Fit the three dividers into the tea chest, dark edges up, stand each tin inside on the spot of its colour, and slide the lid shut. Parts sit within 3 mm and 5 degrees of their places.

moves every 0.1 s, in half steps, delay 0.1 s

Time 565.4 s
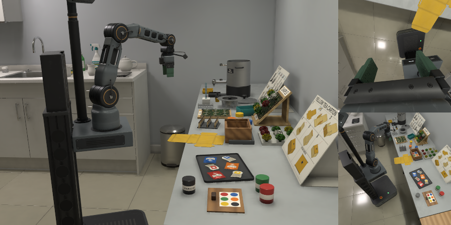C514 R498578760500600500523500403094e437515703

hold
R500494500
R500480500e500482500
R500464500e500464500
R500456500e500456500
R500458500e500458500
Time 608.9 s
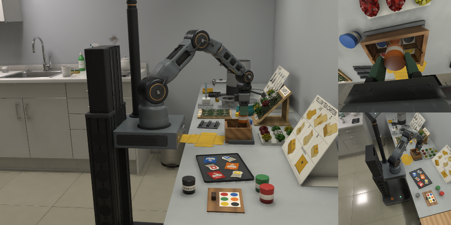C514 R595624706499600501488501401047e533526676

hold
R502506501
R502514501
R500526500
R500532500
R500540500
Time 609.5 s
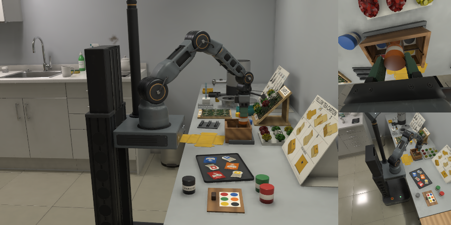C514 R595627707499600501488500401047e534527676

R500546500
R500548500
R500544500
R500538500
R500532500
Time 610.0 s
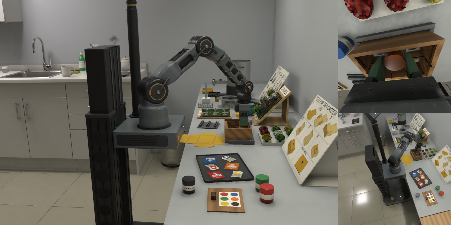C514 R596639707499600500488500401047e539533679

R500518500
hold
hold
R498502499499500502510
R500502500500500500509
R500502500500500500500
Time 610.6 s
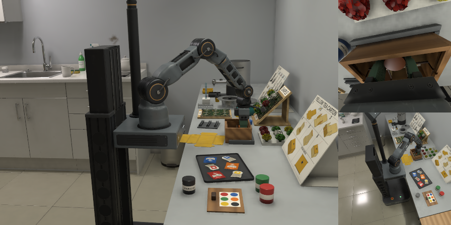C514 R595644707499600500488500401047e540536679

hold
hold
hold
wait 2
R500468500
R499440494500500500516
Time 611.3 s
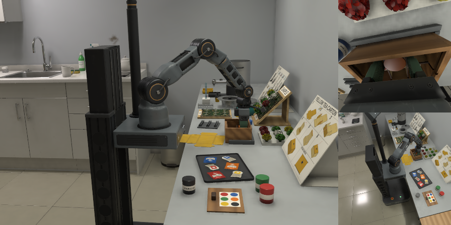C514 R595643707499600500488500401056e540536679

R495434465
R493448430
R491470406
R490486394
R490496392
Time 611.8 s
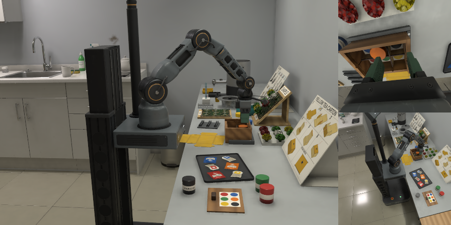C514 R594630691500600501488500401056e535525671

R491498390
R490500389
R490500389
R488500390
R488500390
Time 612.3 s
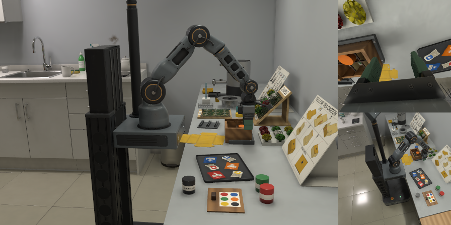C514 R592630661500600501488501401072e533520657

R490500392
R491500390
R491500390
R491500390
R490500389
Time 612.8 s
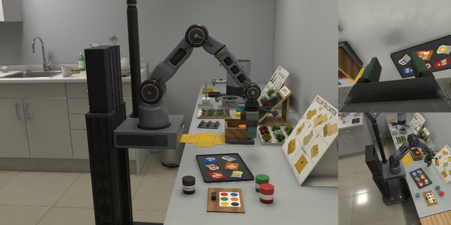C514 R589630631500600501488501401072e532519643

R490500389
R491502390
R491502390
R491500390
R490500392
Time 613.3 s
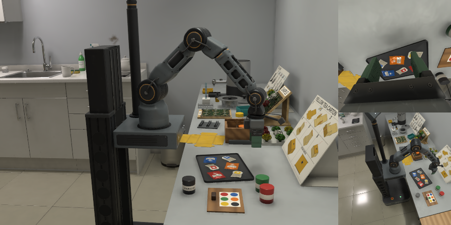C514 R587630601500600501488501401072e531522628

R490500389
R488500390
R490500392
R491504393
R490510397
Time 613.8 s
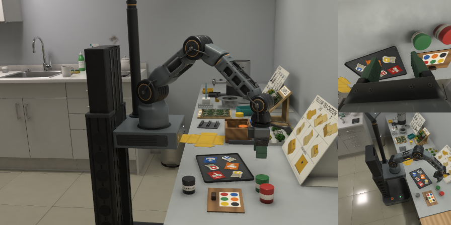C514 R585630571500600501488501401072e530530614

R490516410
R495524437
R498528465
R500520484
hold
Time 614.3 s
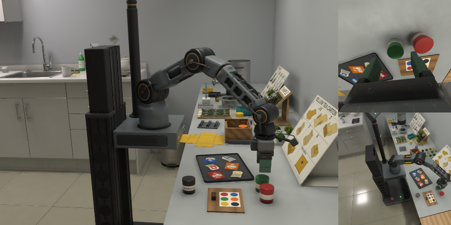C514 R583635553499600501488501401072e531541603

hold
hold
hold
R499516502498502499494
R496534502
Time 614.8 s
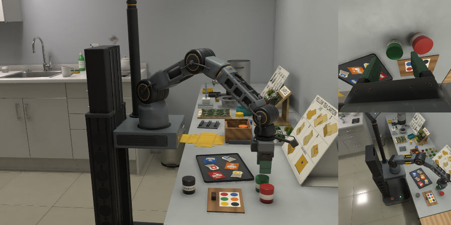C514 R584636553500600500488500401072e531542603

R496548502500500500500
R497550500
R499534502
R500514500
R500504500
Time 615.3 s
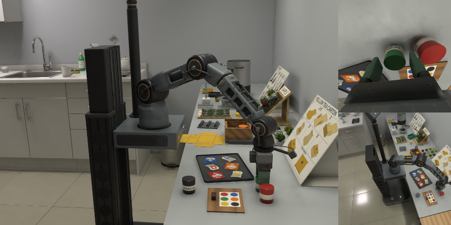C514 R583646553500600500487500401066e533547601

R500502500
hold
R500498500500500500470
hold
R500500500
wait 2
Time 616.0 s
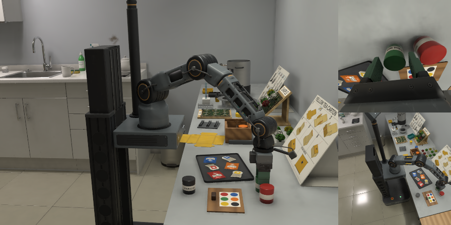C514 R583647553500600500487500401059e533547601

hold
hold
hold
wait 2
R500482500
R500460500
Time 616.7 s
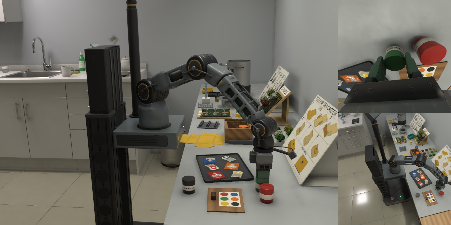C514 R583647553500600500487500401047e533547601

R500432500
R499416504
R501406524
R501412550
R501436578
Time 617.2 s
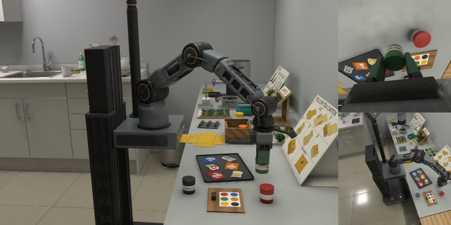C514 R583626557500600499487499401047e529536605

R500464598
R502486609
R501496614
R501500614
R501500614
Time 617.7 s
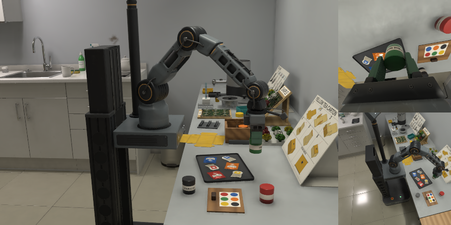C514 R583619584500600499487499401047e525521621

R501502614
R502500612
R502500612
R502500615
R502500615
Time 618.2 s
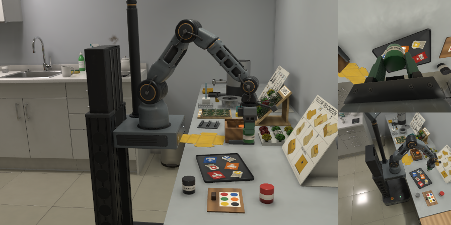C514 R582619615500600499487499401047e522514635

R502500612
R502502612
R502502615
R504500613
R502500615
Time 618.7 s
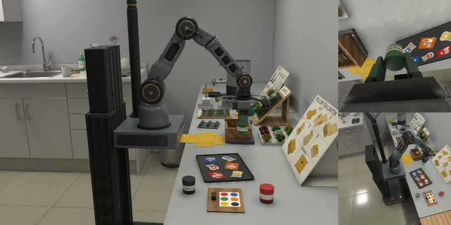C514 R582619646500600499487499401047e521511648

R501500614
R504502613
R504502613
R504500613
R502500615
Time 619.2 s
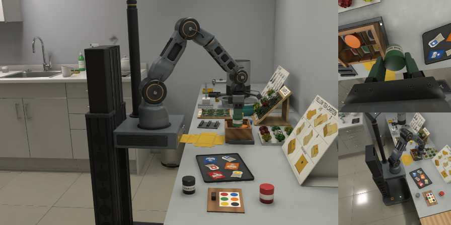C514 R582619677500600499487499401047e521512660

R502502615
R503508608
R503514598
R503524569
R502528542
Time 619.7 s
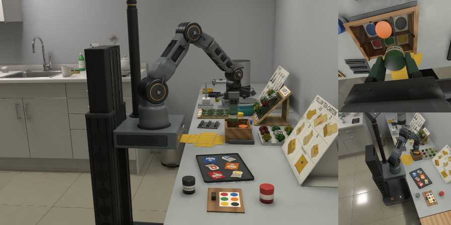C514 R582621705500600499487499401047e524517673

R502518520
hold
hold
hold
R498506499
R498514499
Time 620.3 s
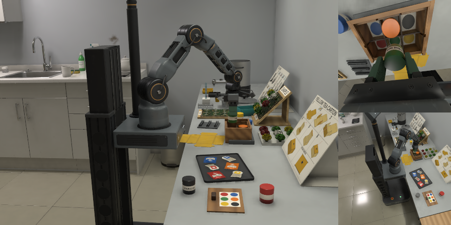C514 R582625709500600500487500401047e526520677

R501524498
R501532498
R500540500
R499546502
R500546500
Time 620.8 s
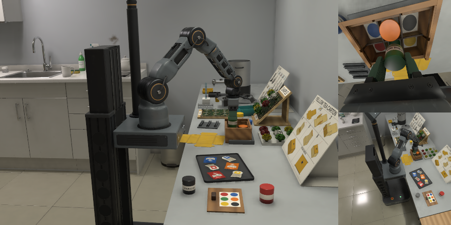C514 R582632708500600500487500401047e529523678

R500544500
R500538500502500501500
R500532500
R500518500
R498506499
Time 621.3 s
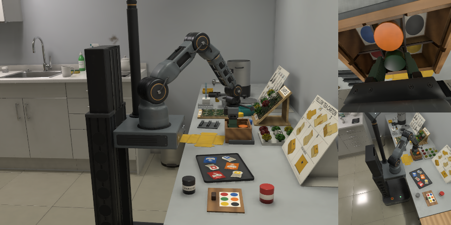C514 R582643709499600500487500401047e534529681

hold
hold
R500502500500500500510
R500502500500500500509
hold
hold
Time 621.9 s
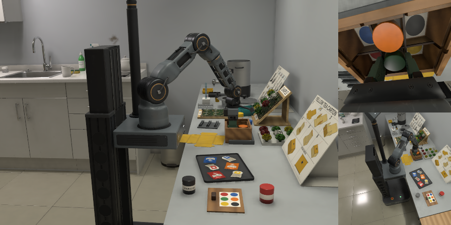C514 R582644709499600500487500401053e534529681

hold
hold
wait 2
R500470500
R498440493500502500515
R486434466500508500500
